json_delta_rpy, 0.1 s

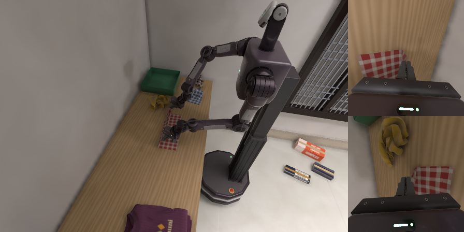R 582 -137 109, 58 -16 -80, -81 -6 -58, 3. L 559 208 107, 59 0 -81, 81 0 59, 2. Base. Camera 339 985 1145, 13 -70 -70, -98 -21 2

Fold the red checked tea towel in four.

{"right": {"position": {"x": -8.9, "y": -0.1, "z": -9.4}, "rotation": {"roll": 0.0, "pitch": -1.0, "yaw": 0.2}, "grip": 0.00}, "left": {"position": {"x": -7.5, "y": -0.8, "z": -8.7}, "rotation": {"roll": 0.0, "pitch": -1.1, "yaw": -0.1}, "grip": 0.00}}
